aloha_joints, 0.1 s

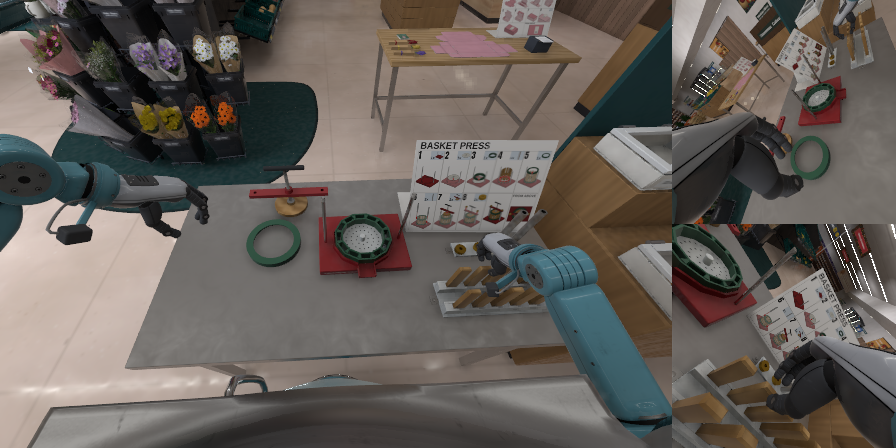R joints -13 30 8 123 13 -69 6, 380 -395 153, 3 -25 -97, 100 1 3, 23, tips 15 28 124, 23 66 125, 6 66 125. L joints 26 58 -15 121 74 -76 -7, 416 271 312, 0 0 -100, -70 71 0, 35, tips 15 -22 124, 24 -72 125, 7 -72 125. Torso joints 408. Base. Head -3 53. Camera 112 -4 696, 60 -3 -80, -5 -100 0
[0.462, 1.018, -0.270, 2.116, 1.290, -1.335, -0.124, 0.37, 0.015, -0.022, 0.124, 0.024, -0.072, 0.125, 0.007, -0.072, 0.125, -0.224, 0.522, 0.138, 2.141, 0.231, -1.207, 0.100, 0.24, 0.015, 0.028, 0.124, 0.023, 0.066, 0.125, 0.006, 0.066, 0.125, 0.408, 0.000, 0.000, 0.000, -0.051, 0.923]

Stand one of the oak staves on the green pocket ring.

[0.462, 1.018, -0.271, 2.116, 1.290, -1.336, -0.124, 0.37, 0.015, -0.021, 0.124, 0.024, -0.072, 0.125, 0.006, -0.072, 0.125, -0.235, 0.504, 0.123, 2.088, 0.206, -1.140, 0.094, 0.25, 0.015, 0.028, 0.125, 0.023, 0.066, 0.125, 0.006, 0.066, 0.125, 0.408, 0.000, 0.000, 0.000, -0.051, 0.923]
